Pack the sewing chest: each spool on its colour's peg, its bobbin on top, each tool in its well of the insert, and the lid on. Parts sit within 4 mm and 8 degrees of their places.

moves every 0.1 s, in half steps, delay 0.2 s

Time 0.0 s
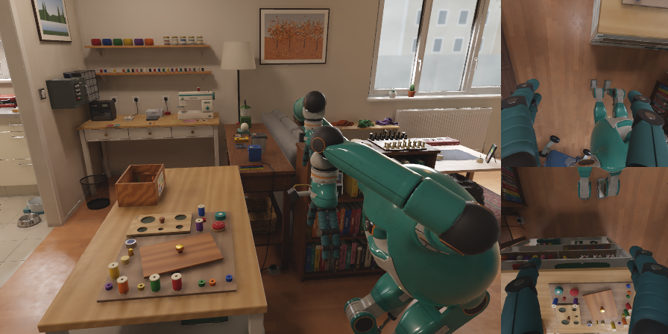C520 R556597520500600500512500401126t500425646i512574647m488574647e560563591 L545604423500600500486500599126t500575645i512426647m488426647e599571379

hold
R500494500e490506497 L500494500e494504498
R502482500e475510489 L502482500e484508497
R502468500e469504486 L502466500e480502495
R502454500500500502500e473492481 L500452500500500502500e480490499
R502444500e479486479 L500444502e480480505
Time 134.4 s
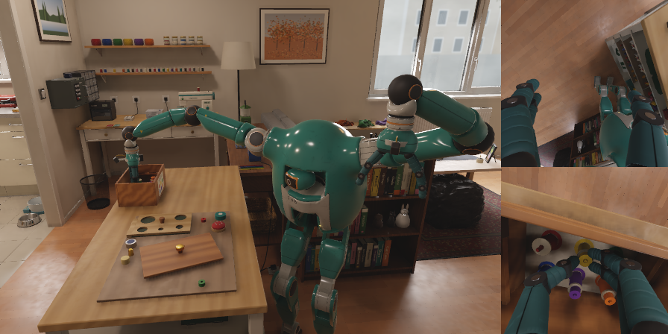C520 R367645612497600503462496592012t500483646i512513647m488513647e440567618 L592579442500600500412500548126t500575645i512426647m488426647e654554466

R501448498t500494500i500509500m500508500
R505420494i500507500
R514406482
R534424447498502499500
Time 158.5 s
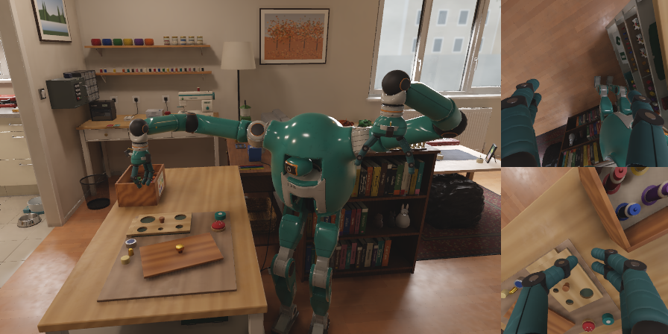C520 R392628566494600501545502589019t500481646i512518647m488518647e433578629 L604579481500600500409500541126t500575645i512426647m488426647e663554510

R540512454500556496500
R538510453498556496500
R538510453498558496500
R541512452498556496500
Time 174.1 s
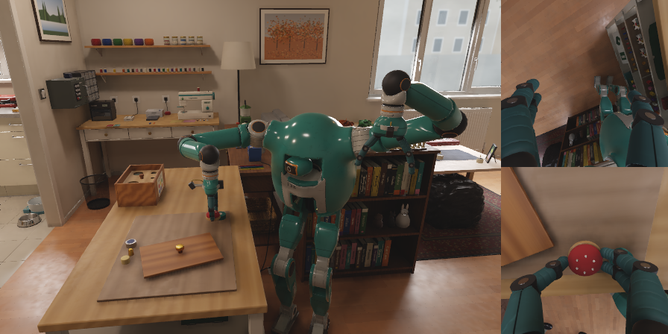C520 R464644534500600500493500600045t500469645i512530646m488531646e434597599 L604579481500600500409500541126t500575645i512426647m488426647e663554510

R397470569
R398472567
R398472567500500500500
R398472567
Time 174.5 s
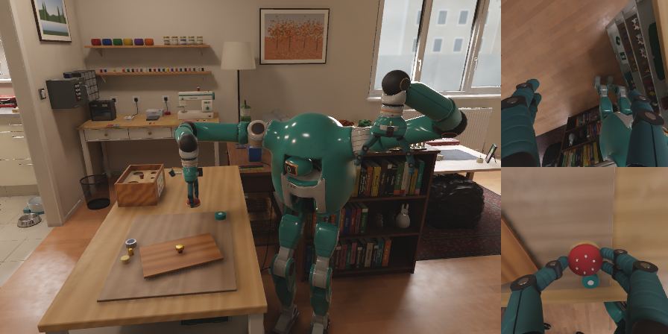C520 R443637549500600500493500600045t500469645i512530646m488531646e431586620 L604579481500600500409500541126t500575645i512426647m488426647e663554510

R397472569
R400472568
R398472567499500502500
R398474567
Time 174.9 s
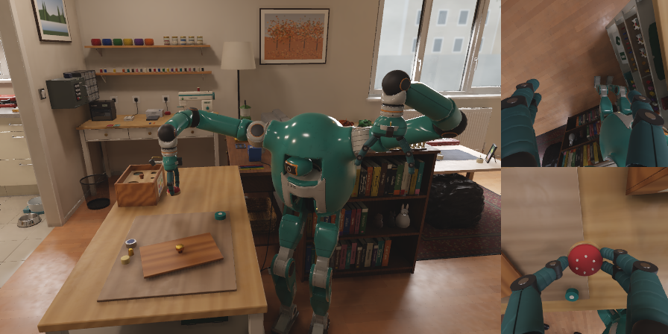C520 R421631564501600500493500600045t500469645i512530646m488531646e434573635 L604579481500600500409500541126t500575645i512426647m488426647e663554510

R400474568
R397472569
R397472569501498503500
R400474568
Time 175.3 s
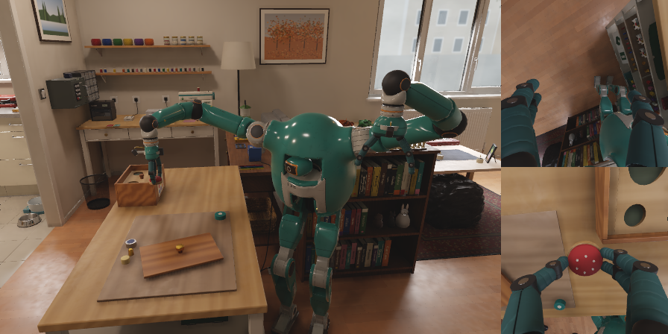C520 R402626576501600500493500600045t500469645i512530646m488531646e438565641 L604579481500600500409500541126t500575645i512426647m488426647e663554510

R401476566
R410490560
R425510550
R451526534
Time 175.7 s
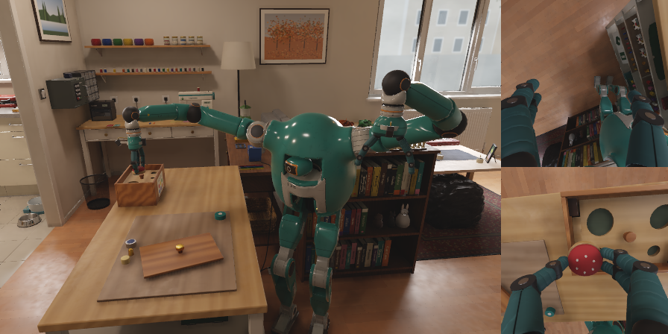C520 R377619593500600500493500600045t500469645i512530646m488531646e436568639 L604579481500600500409500541126t500575645i512426647m488426647e663554510

R476534516
R491524504
hold
R499502497
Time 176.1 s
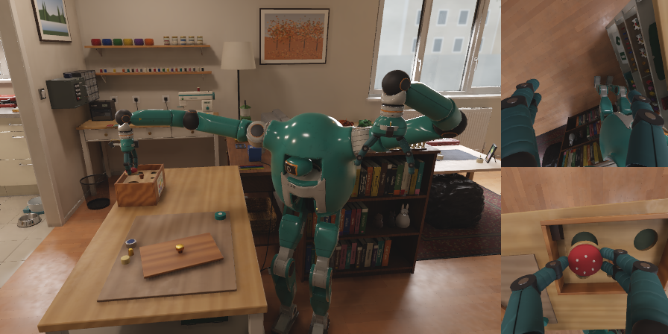C520 R368625600500600500493500600045t500469645i512530646m488531646e434575634 L604579481500600500409500541126t500575645i512426647m488426647e663554510

hold
hold
hold
R498512499502494501500
R498526496502488501500
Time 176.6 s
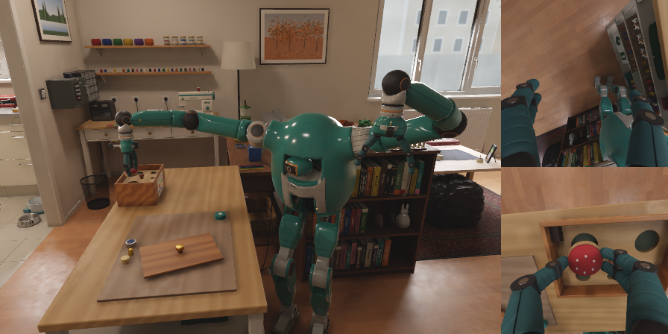C520 R368625599500600500493500600045t500469645i512530646m488531646e434576634 L604579481500600500409500541126t500575645i512426647m488426647e663554510

R498536496501490503500
R498536499501494503500
R499530502
R500524500
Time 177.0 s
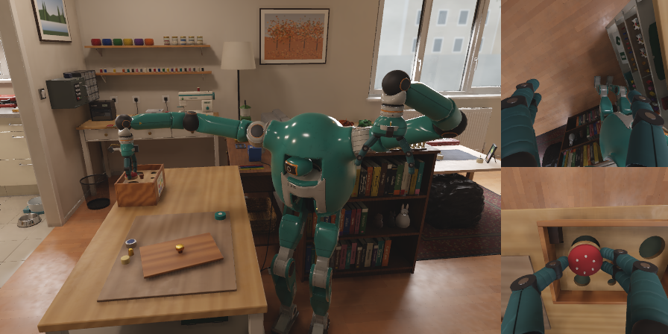C520 R368630599499600501487499599045t500469645i512530646m488531646e433577634 L604579481500600500409500541126t500575645i512426647m488426647e663554510

R500520500
R500516500e502496501
hold
R500500500
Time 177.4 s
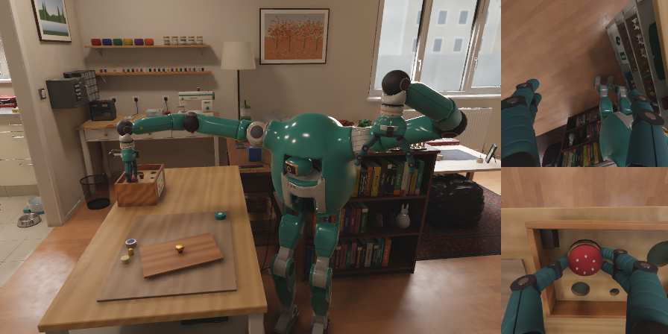C520 R368636599498600501485499599045t500469645i512530646m488531646e433578635 L604579481500600500409500541126t500575645i512426647m488426647e663554510

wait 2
Rt500505499i500495499m500495499
Rt500499500i500499500m500499500
Rt500499500i500502500m500502500
R500496500t500498500i500503500m500503500
R500478500t500497500i500504500m500504500
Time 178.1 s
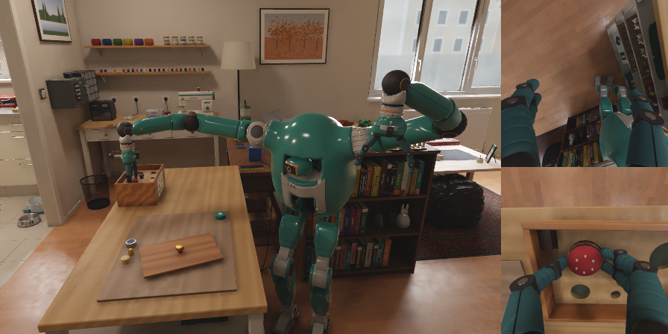C520 R368637599498600501485499599047t500467645i512531647m488531646e433578635 L604579481500600500409500541126t500575645i512426647m488426647e663554510

R504456498i500504500m500504500
R523440488t500497500
R547436480500502500500
R577458465500504500500
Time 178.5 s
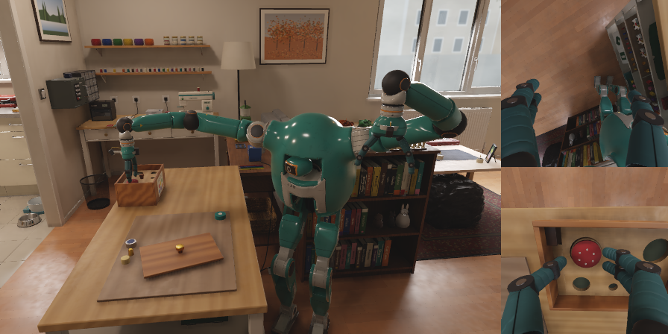C520 R368632599498600501486499599053t500465645i512534647m488535646e434576635 L604579481500600500409500541126t500575645i512426647m488426647e663554510

R601488454499506497500i500501500
R615510450499510497500
R616518449499512497500
R614522448499512497500
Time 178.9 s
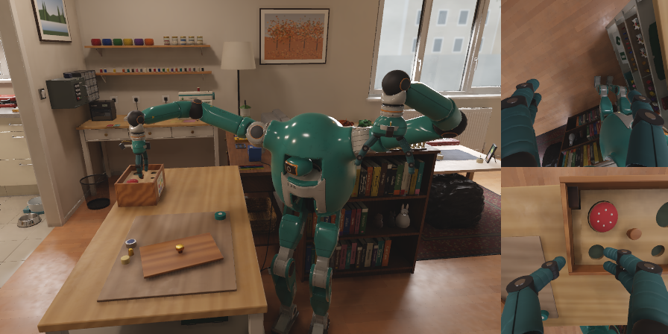C520 R386624590498600501489498599056t500463645i512536647m488536646e439564642 L604579481500600500409500541126t500575645i512426647m488426647e663554510

R612522446498510496500
R613520449498510496500
R614520448499512497500
R614520448499512497500
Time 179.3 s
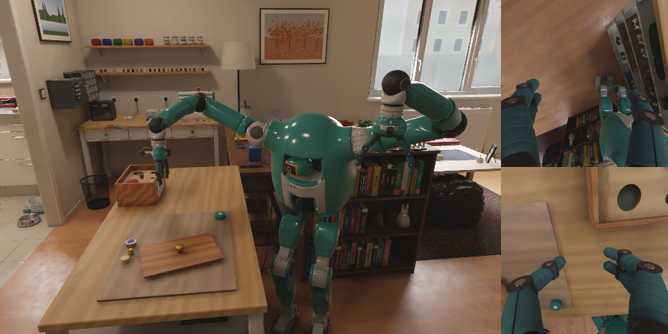C520 R411629579499600501497499600056t500463645i512536647m488536646e443557645 L604579481500600500409500541126t500575645i512426647m488426647e663554510

R614520448499510497500
R613520449499510497500
R614522448499512497500e462584451
R613520449499512497500
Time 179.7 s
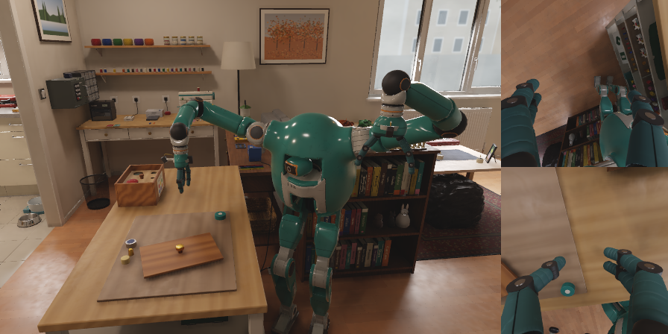C520 R436633568499600501505499600056t500463645i512536647m488536646e439562642 L604579481500600500409500541126t500575645i512426647m488426647e663554510

R611520448500510500500
R601520454500508500500
R587522461
R563526473
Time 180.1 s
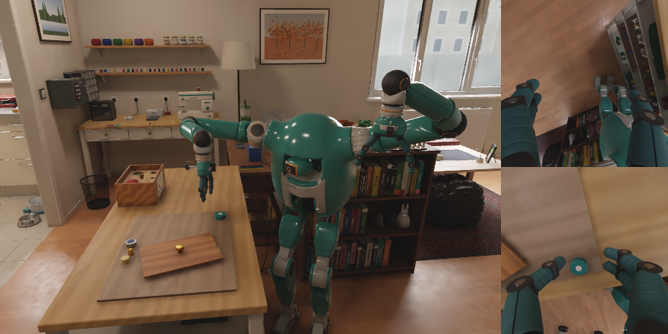C520 R460637557499600500513500599056t500463645i512536647m488536646e432581628 L604579481500600500409500541126t500575645i512426647m488426647e663554510

R538530483
R516520493
R504508498
hold
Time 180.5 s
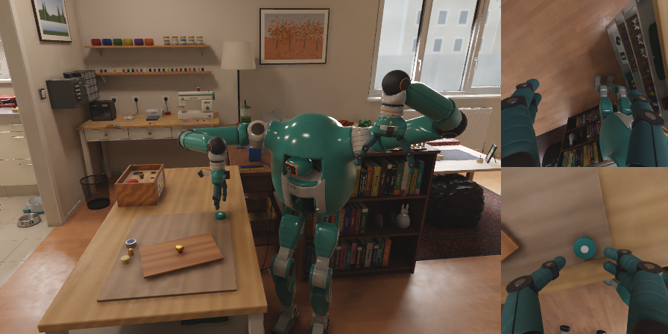C520 R472643551499600500514500599056t500463645i512536647m488536646e432593614 L604579481500600500409500541126t500575645i512426647m488426647e663554510

hold
R497514501501502498500
R496530500
R497540501
